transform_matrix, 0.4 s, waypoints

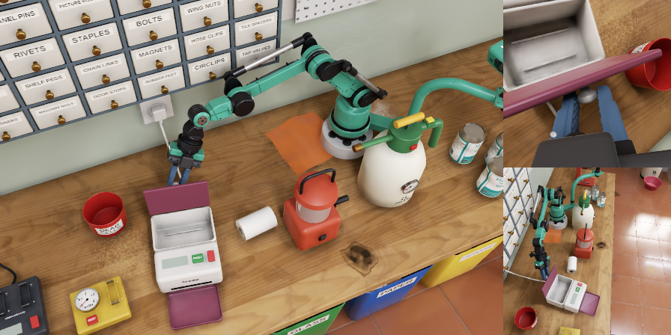R 408 -321 162, 50 -18 -85, 39 -83 40, 17. Camera 954 99 1123, -55 -23 -81, -38 93 -1
matrix: 0.779 0.385 0.496 0.408 0.525 -0.833 -0.177 -0.321 0.344 0.398 -0.850 0.162; gripper: 0.017

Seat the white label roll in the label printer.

matrix: 0.779 0.388 0.493 0.408 0.526 -0.831 -0.178 -0.321 0.341 0.398 -0.852 0.160; gripper: 0.030
